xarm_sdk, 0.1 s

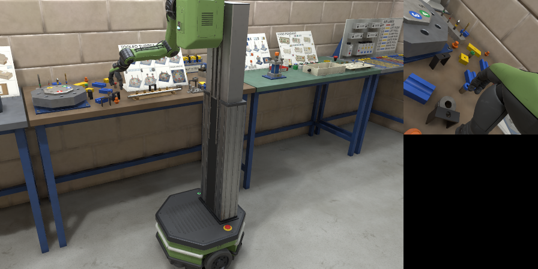R 338 -451 943, -4 -11 -99, 36 -93 9, 71, tips 15 5 124, 24 89 126, 7 92 125, -10 40 66. Base. Camera 727 1410 1472, -41 -81 -41, -90 44 3
arm.set_servo_cartesian([337.9, -450.6, 943.1, 174.8, 4.4, 20.7])
arm.set_gripper_position(628)
arm.move_thumb(15.0, 4.8, 124.4)
arm.move_index(23.5, 89.1, 125.7)
arm.move_middle(6.6, 92.3, 125.4)
arm.move_ring(-9.8, 39.9, 65.6)
base.move(0.0, 0.0, 0.0)

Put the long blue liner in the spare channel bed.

arm.set_servo_cartesian([359.3, -504.3, 947.0, 172.7, 5.3, 6.5])
arm.set_gripper_position(525)
arm.move_thumb(15.0, 11.8, 124.4)
arm.move_index(23.6, 86.0, 125.7)
arm.move_middle(6.6, 86.3, 125.4)
arm.move_ring(-9.8, 40.1, 65.2)
